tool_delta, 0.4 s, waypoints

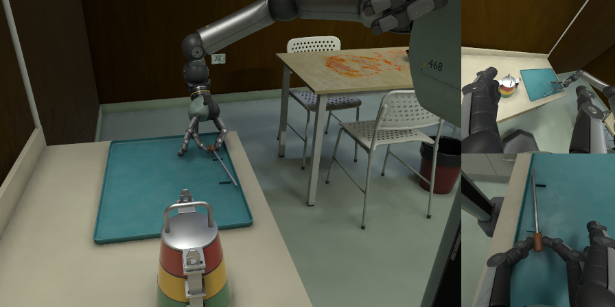R -56 532 1009, 21 73 -65, -94 -3 -34, 9, tips 0 -14 144, 23 84 142, 0 12 146, -23 87 141. L 164 33 477, -80 43 42, 26 -37 89, 126, tips 0 76 145, 23 -74 147, 0 -74 147, -23 -74 147. Base. Camera 565, 0 48 88, 100 0 0

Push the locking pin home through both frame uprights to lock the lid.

R553524489498501502491t500510496i500493503m500484493r500501499 L500500500500500500500 B500500500
